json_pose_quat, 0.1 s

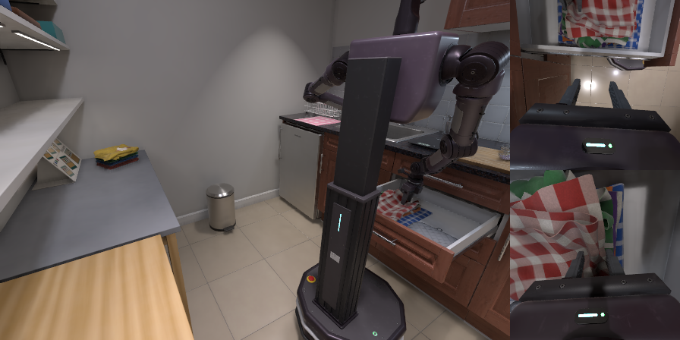R 436 9 664, 5 13 -99, 99 -13 4, 40. L 375 258 853, -4 -30 -95, -99 13 0, 54. Base. Camera -905 -472 1356, 53 76 -39, 82 -58 -2
{"right": {"position": [0.436, 0.009, 0.664], "rotation": [0.033, -0.749, -0.659, -0.065], "gripper": 0.040}, "left": {"position": [0.375, 0.258, 0.853], "rotation": [0.117, 0.650, -0.744, 0.101], "gripper": 0.054}, "base": [0.000, 0.000, 0.000]}

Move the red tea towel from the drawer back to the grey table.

{"right": {"position": [0.433, 0.010, 0.663], "rotation": [0.033, -0.749, -0.659, -0.064]}, "left": {"position": [0.376, 0.259, 0.852]}}
